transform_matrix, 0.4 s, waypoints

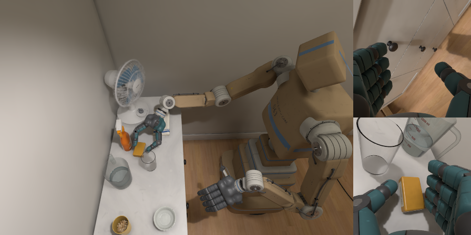R 830 56 870, 53 67 -53, 84 -32 43, 56, tips 0 -43 180, 43 39 183, 14 39 183, -14 39 183, -43 39 183. L 471 304 734, 61 0 -79, -68 -51 -52, 89, tips 0 59 181, 43 -56 184, 14 -56 184, -14 -56 184, -43 -56 184. Camera 647 611 1809, -1 -61 -79, -100 3 -2
right matrix: -0.120 0.841 0.527 0.830 0.671 -0.322 0.668 0.056 0.731 0.434 -0.526 0.870; gripper: 0.056; thumb: 0.000 -0.043 0.180; index: 0.043 0.039 0.183; middle: 0.014 0.039 0.183; ring: -0.014 0.039 0.183; little: -0.043 0.039 0.183
left matrix: 0.404 -0.682 0.610 0.471 -0.859 -0.512 -0.002 0.304 0.313 -0.523 -0.793 0.734; gripper: 0.089; thumb: 0.000 0.059 0.181; index: 0.043 -0.056 0.184; middle: 0.014 -0.056 0.184; ring: -0.014 -0.056 0.184; little: -0.043 -0.056 0.184

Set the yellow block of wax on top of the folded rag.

right matrix: -0.135 0.820 0.557 0.844 0.653 -0.349 0.672 0.057 0.745 0.454 -0.488 0.866; gripper: 0.057; index: 0.043 0.040 0.184; middle: 0.014 0.040 0.184; ring: -0.014 0.040 0.184; little: -0.043 0.040 0.184
left matrix: 0.404 -0.682 0.609 0.471 -0.859 -0.512 -0.003 0.304 0.314 -0.522 -0.793 0.734; gripper: 0.090; thumb: 0.000 0.060 0.181; index: 0.043 -0.057 0.184; middle: 0.014 -0.057 0.184; ring: -0.014 -0.057 0.184; little: -0.043 -0.057 0.184
